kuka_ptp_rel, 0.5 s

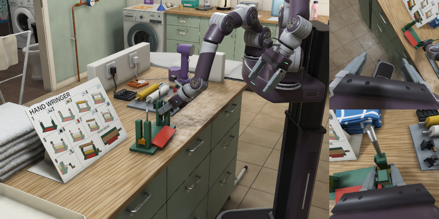R joints -37 46 37 76 84 -42 152, 533 -21 99, 66 -34 -67, -46 -89 -1, 36. L joints 73 -10 2 140 39 49 95, 231 378 364, 49 -5 -87, 20 -97 16, 94. Torso joints 850. Base. Camera 704 1646 836, -10 -91 -40, -99 10 0

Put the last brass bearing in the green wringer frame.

R: PTP_REL {A1 -0.11, A2 5.38, A3 0.82, A4 -4.50, A5 -2.03, A6 -0.39, A7 2.55}
R: GRIP(34.8)
L: PTP_REL {A1 0.05, A2 0.00, A3 0.01, A4 0.01, A5 0.01, A6 0.01, A7 -0.06}
